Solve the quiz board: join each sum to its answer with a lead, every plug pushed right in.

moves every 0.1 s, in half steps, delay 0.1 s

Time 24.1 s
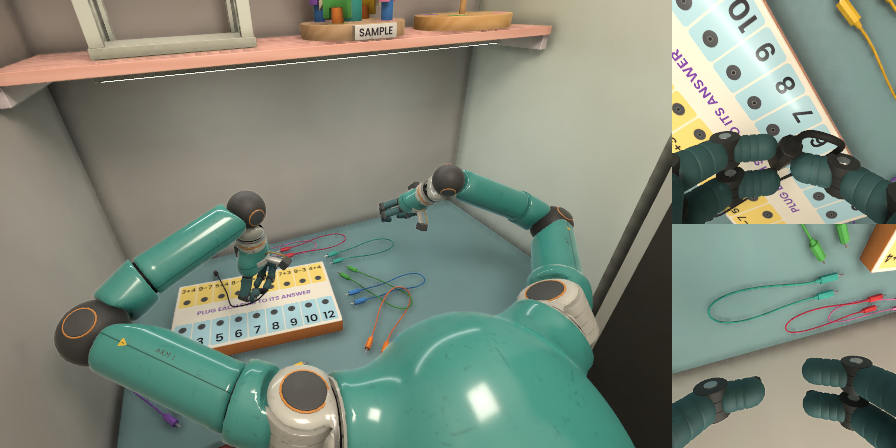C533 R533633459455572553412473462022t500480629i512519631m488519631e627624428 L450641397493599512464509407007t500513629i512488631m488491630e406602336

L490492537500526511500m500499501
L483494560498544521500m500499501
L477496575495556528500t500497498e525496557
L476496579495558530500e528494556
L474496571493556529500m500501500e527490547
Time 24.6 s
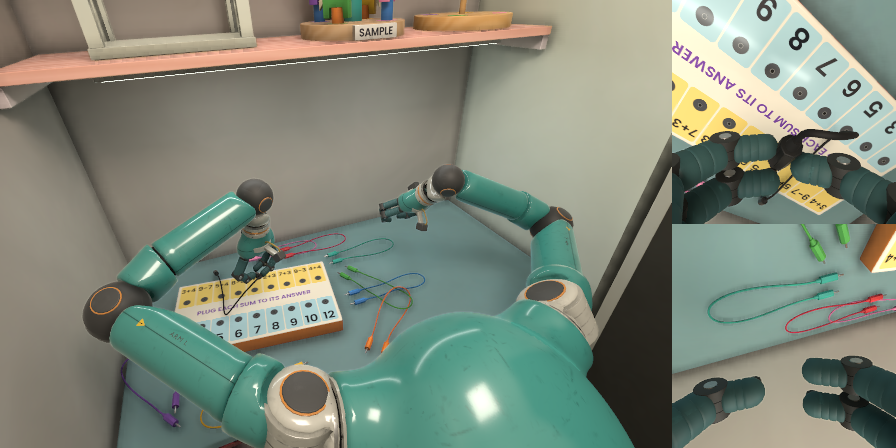C533 R533633459455572553411473462022t500480629i512519631m488519631e626624428 L445639412481597514432498427007t500513629i512488631m488490630e409602346

L473500564490558531500t500496498i500505498e526484538
L470500559488558532500m500502499e524488533
L469498552486556531500t500495497i500506497e521494530
L467500545483556532500e517498524
L466502538481554531500e512500518
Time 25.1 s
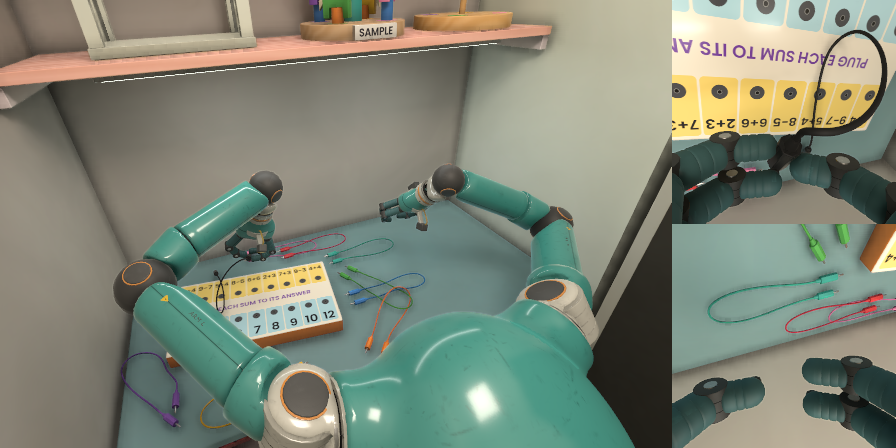C533 R533633459455572553411473462022t500480629i512519631m488519631e626624428 L436639428463591518409468473006t500512629i512488632m488492629e416599357

L464502531479554532500e507500509
L463502524479552532500e505494504
L461504517476550534500t500496498
L458504509472548534500
L454506503470546533500i500506498
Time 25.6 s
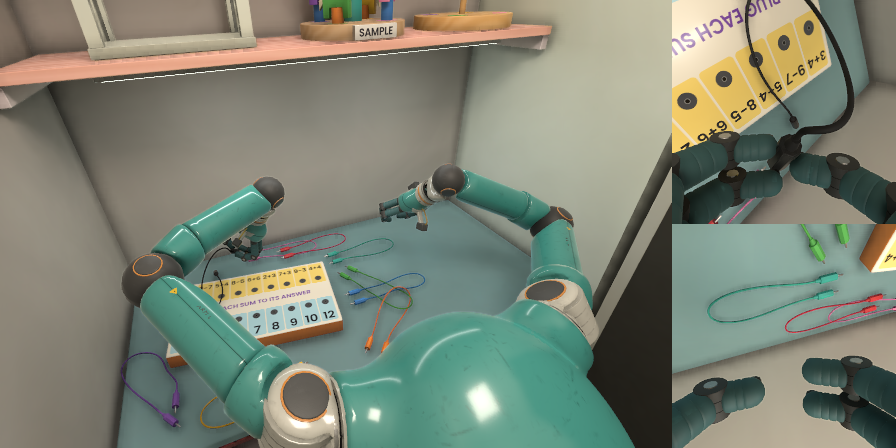C533 R533633459455572553412473462022t500480629i512519631m488519631e626624428 L426639435446581522423442526005t500512629i512488632m488492629e418598360

L449506497468546533500t500497498i500505498m500499501
L446506490467544534500
L444508484465544536500t500498499i500504498m500498501
L440512479463542535500
L437516473461540534500
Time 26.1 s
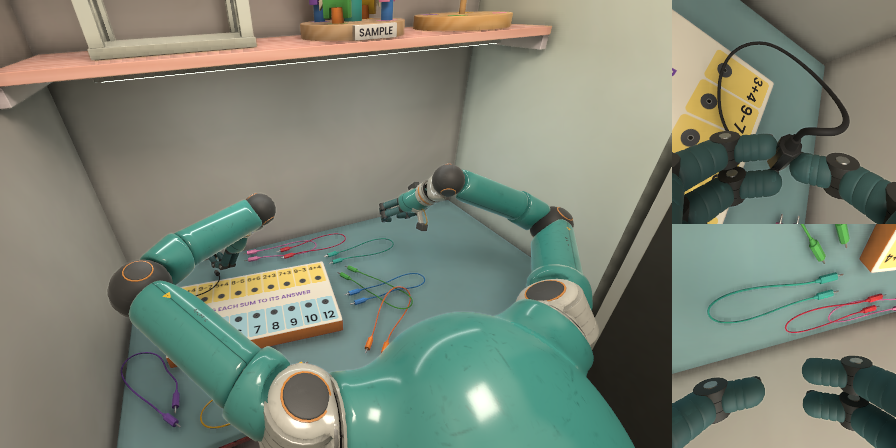C533 R533633459455572553412473462022t500480629i512519631m488519631e626624428 L410641433431568524465439571006t500512630i512488632m488491629e415598355

L435522468461536534500
L434530466458534535500e480502462
L443534469462528530500
L463534479475518520500
L481528488487508510500
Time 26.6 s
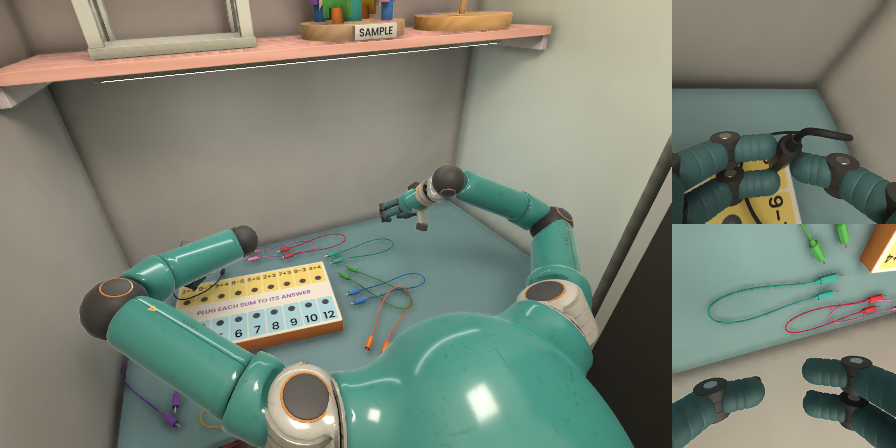C533 R533633459455572553412473462022t500480629i512519631m488519631e626624428 L393648425420554525505465593006t500512630i512488632m488491629e410599345

L493516495
hold
hold
hold
L519498501499500497500
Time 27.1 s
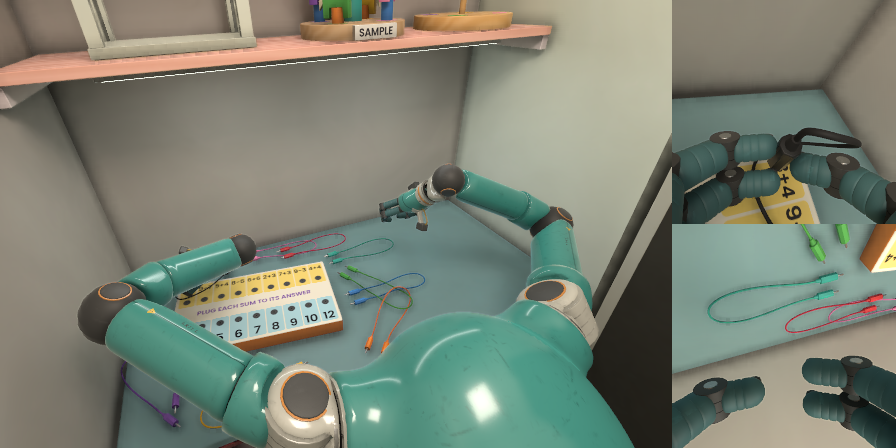C533 R533633459455572553411473462022t500480629i512519631m488519631e626624428 L392651424419553525508468594006t500512630i512488632m488491629e409601344

L537500499498500495500
L548504497494500489500
L548512497491500486500
L530532499492500488500
L511552500496500494500
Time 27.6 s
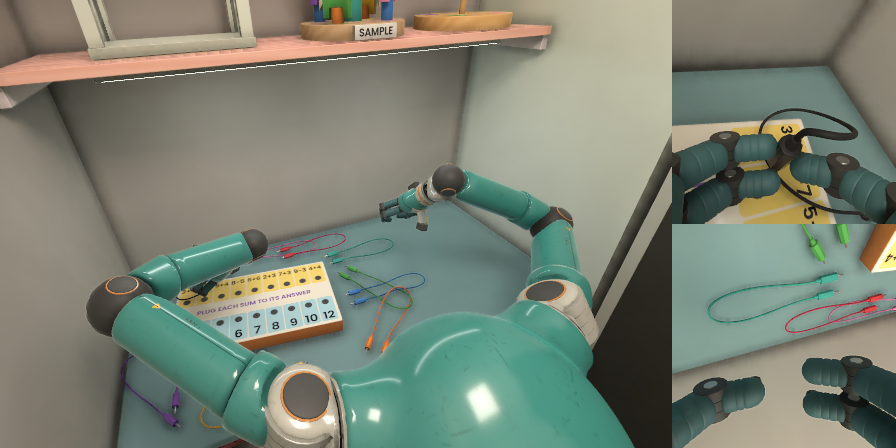C533 R533633459455572553411473462022t500480629i512519631m488519631e626624428 L402653423424561522506472596006t500512630i512488632m488491629e410600347

L503552499499500497500
L500540500499500497500
L500520500
hold
hold
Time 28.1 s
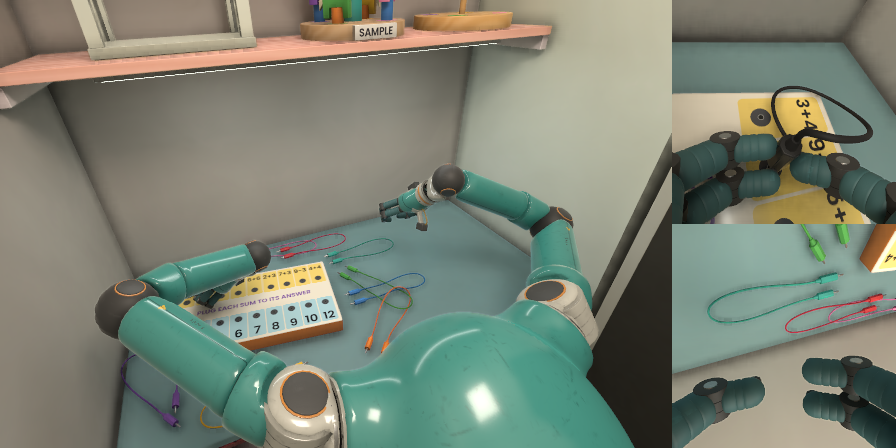C533 R533633459455572553411473462022t500480629i512519631m488519631e626624428 L403663423425563521505474596006t500512630i512488632m488491629e411605350

hold
L500502500
L500504500
L500506500
L500508500t500497498m500501500
L500508500500500496500t500495497i500506497m500502499
L500508500497500490500t500492495i500509496m500504498
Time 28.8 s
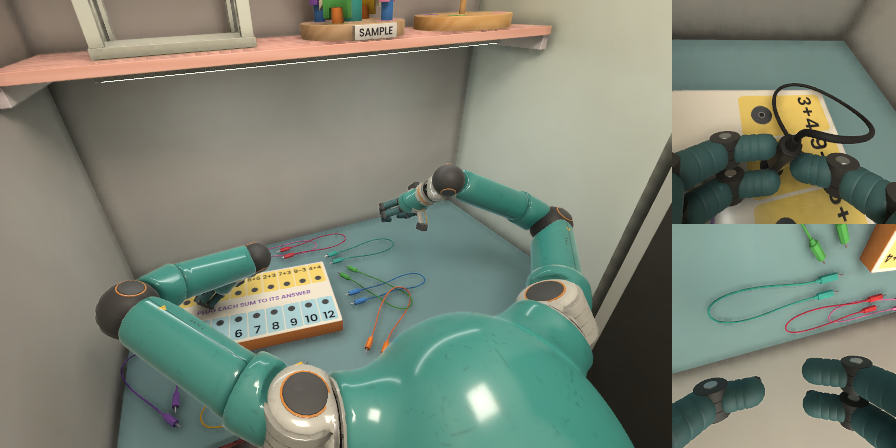C533 R533633459455572553411473462022t500480629i512519631m488519631e626624428 L403664423425563521505474596006t500512630i512488632m488491629e411605350

L500506500496500483500i500509495e498490493
L500506500492500476500t500492495m500503499
L500506500489500472500
L500506500489500472500t500491494i500511494m500502499
L499504502491500473500t500492495i500510495m500501500
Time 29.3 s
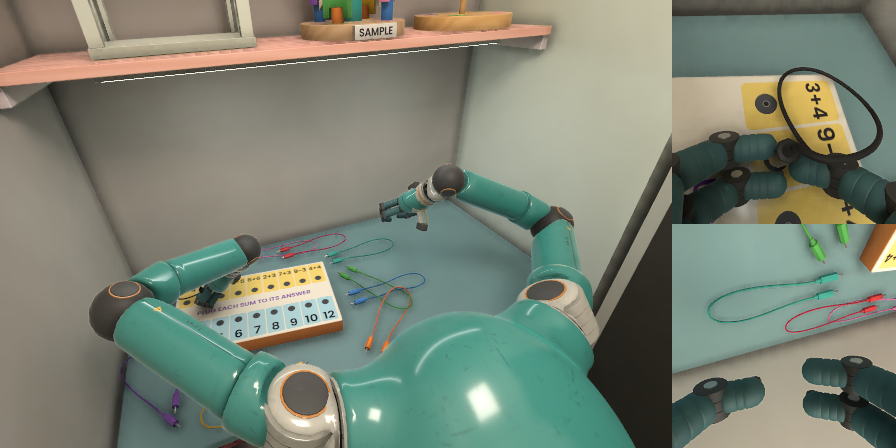C533 R533633459455572553412473462022t500480629i512519631m488519631e627624428 L403666423437576517501478598004t500512629i512487632m488495628e410603348

L499504502491500475500
L500504500494500483500i500511494
Lt500490494i500513493m500501499
Lt500489493i500514493m500503499
Lt500487492i500515492m500504498
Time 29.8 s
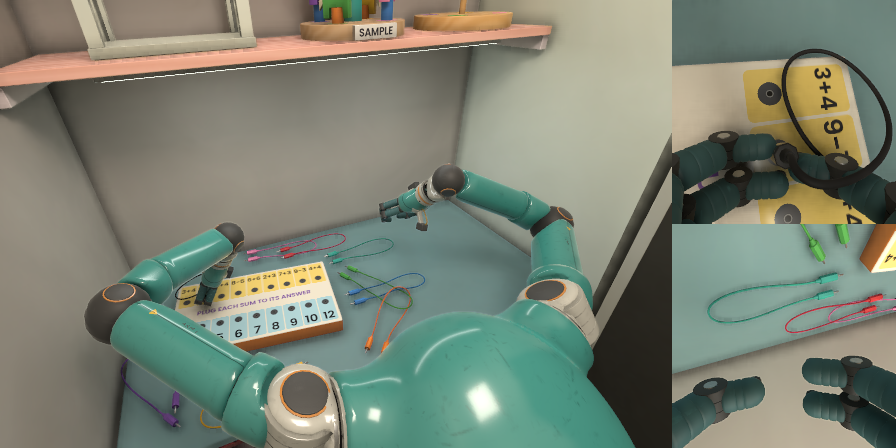C533 R533633459455572553412473462022t500480629i512519631m488519631e627624428 L403667423452587512497484599003t500511629i512487632m488496627e409603346

Lt500486490i500517490m500504497
Lt500485489i500519489m500504497
L500504500497500497500
L499506502494500493500m500502499
L499512502
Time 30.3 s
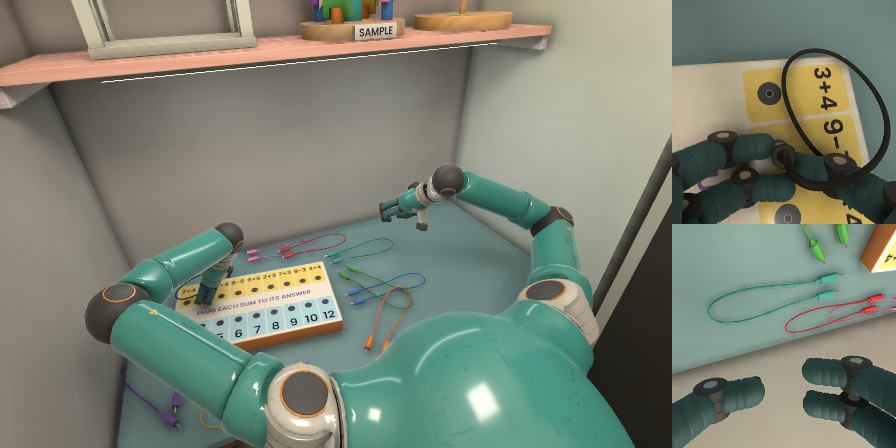C533 R533633459455572553412473462022t500480629i512519631m488519631e627624428 L403667423453587512497485599000t500510629i512487632m488500625e409603347

L500520500
L501524498
L501524498
Lt500487491i500519488
Lt500489493i500517490
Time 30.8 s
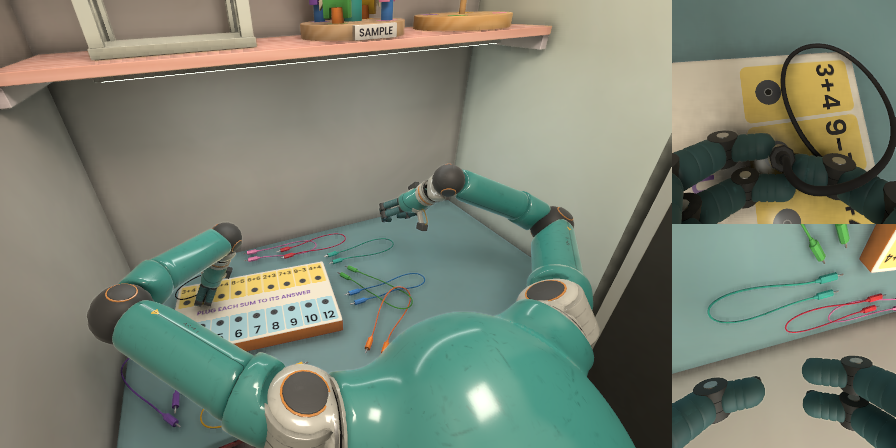C533 R533633459455572553412473462022t500480629i512519631m488519631e626624428 L403668424454588511497486599000t500510628i512486632m488500625e409604347

L503514497t500495498i500508497m500501500
L503510497t500501500i500500501m500499500
L503504497t500502500i500498501m500498500
L503496499t500503500i500496500m500496500
L500482500t500504500i500496500m500495501
L500474500t500510501i500491499m500485503
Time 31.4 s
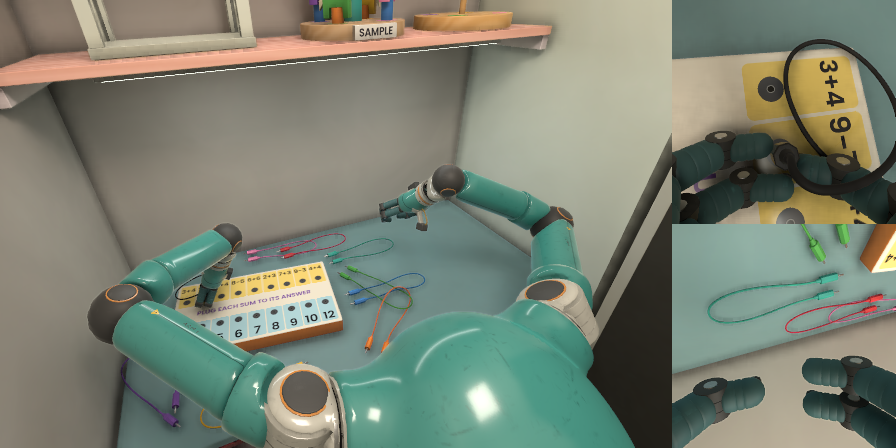C533 R533633459455572553411473462022t500480629i512519631m488519631e627624428 L403669423455589510497487599004t500512628i512485633m488498625e409604347

L499476497506500513500t500516502i500487498m500479504
L498484493511500528500t500513502i500490498m500481504
L498486493515500534500m500487502
L498486493517502534500m500493501
L499488491516502536500m500496501
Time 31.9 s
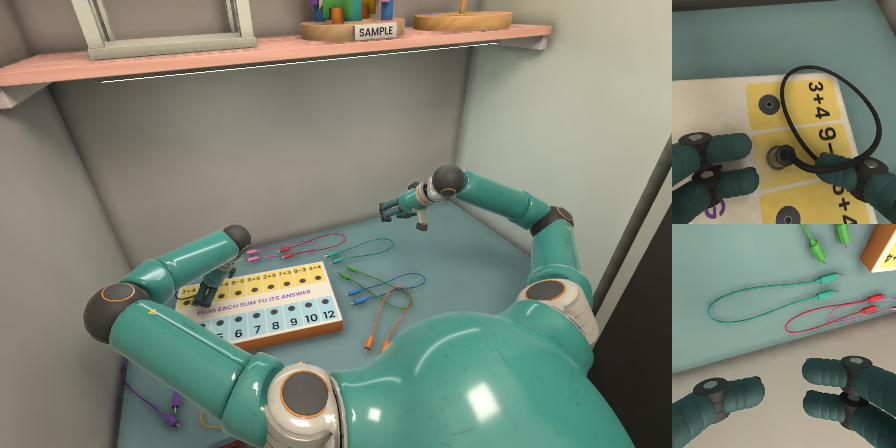C533 R533633459455572553412473462022t500480629i512519631m488519631e627624428 L403663422441579516500480598037t500528630i512472631m488476630e409603346

L499488491516500536500t500500499e502500505
L501492496512500524500i500501500e505496509
Le501500503
hold
hold
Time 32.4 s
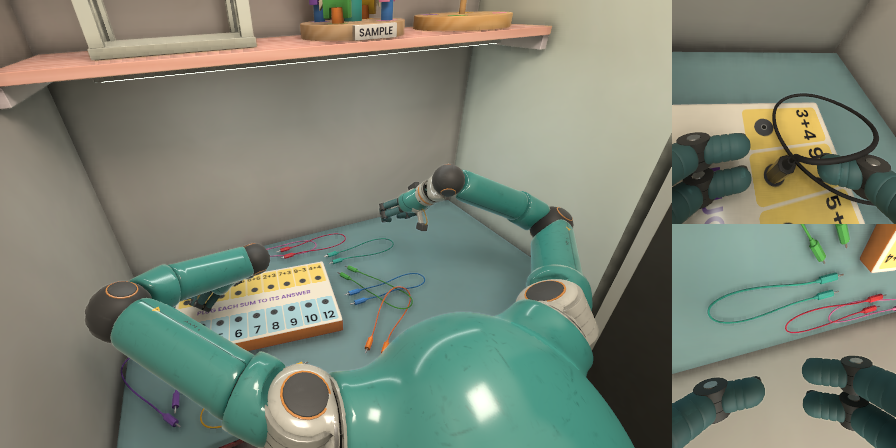C533 R533633459455572553411473462022t500480629i512519631m488519631e626624428 L402660421424560525507469595040t500529629i512472631m488472631e409603347

hold
hold
hold
L499502497
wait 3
L500500500499500497500t500505502i500493503m500493503
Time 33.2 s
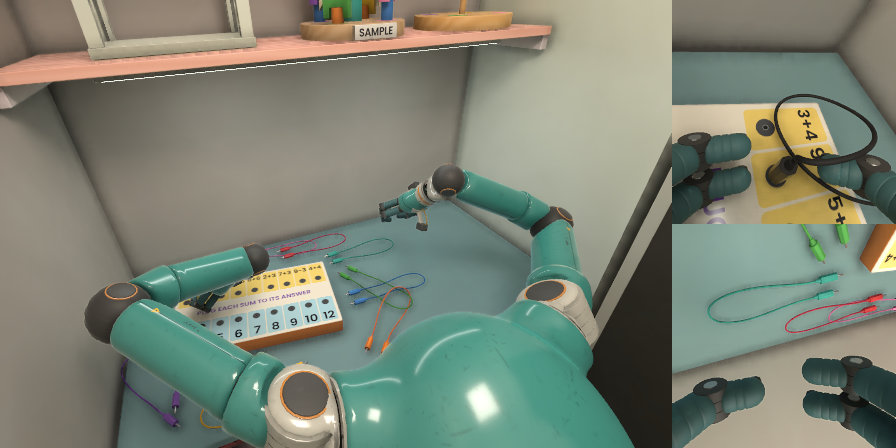C533 R533633459455572553411473462022t500480629i512519631m488519631e626624428 L402660421424560525507470595040t500529629i512472631m488472631e409603346

L500500500498500493500t500508508i500485514m500485514
L499498502497500492500t500519515i500482514m500482514
L500498500497500492500t500525513i500475510m500475510
L500498500495500490500t500523507i500483504m500484504
L498498499497500486500i500487501m500487501
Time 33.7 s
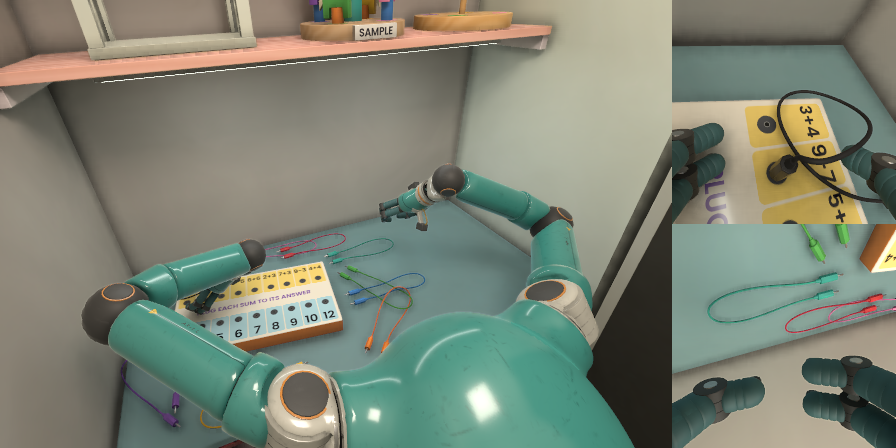C533 R533633459455572553412473462022t500480629i512519631m488519631e626624428 L402660421428566523505472596088t500552645i512447646m488447646e409602345

L499500502496500488500t500507499
L499500502497500490500t500503500
L500500500498500493500
L498498499497500492500
L498498499495500490500
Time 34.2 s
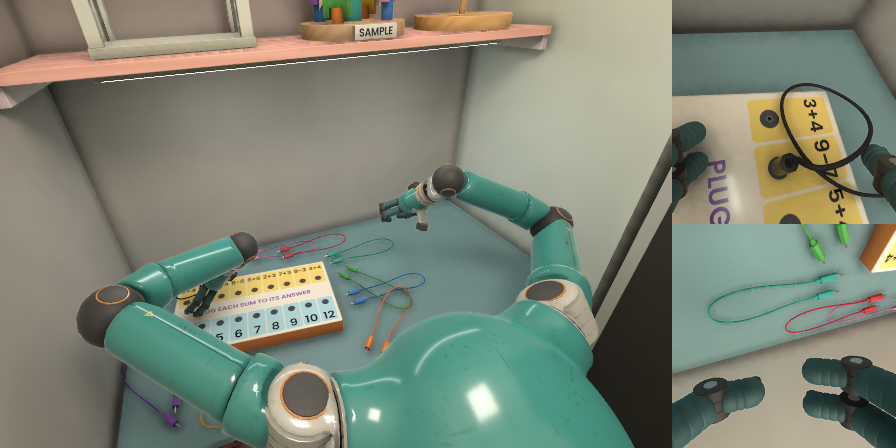C533 R533633459455572553412473462022t500480629i512519631m488519631e626624428 L402661421435573521502474597108t500563646i512439646m488439646e408602344

L498500499497500486500
L498500499496500488500
L499500502497500490500
L501498503497500490500
L500496500497500490500
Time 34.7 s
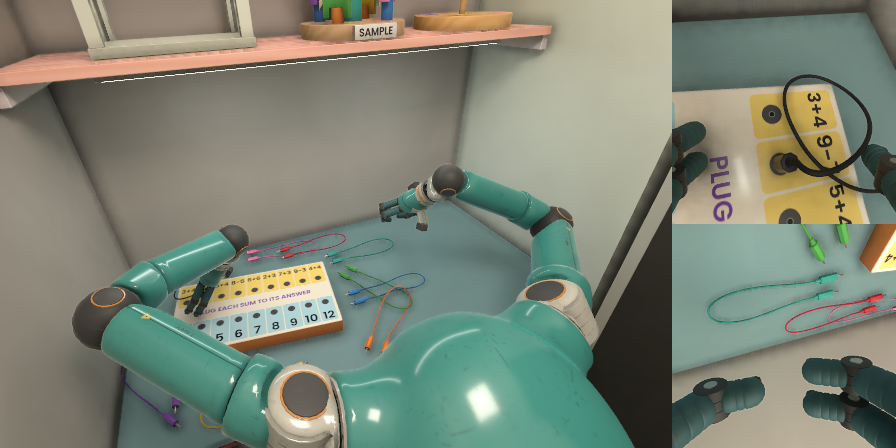C533 R533633459455572553411473462022t500480629i512519631m488519631e626624428 L402660421443580519500477597108t500563646i512439646m488439646e408601342

L506488496498500495500
L513478494499500497500
L521468491
L524460488
L529452481e505476493
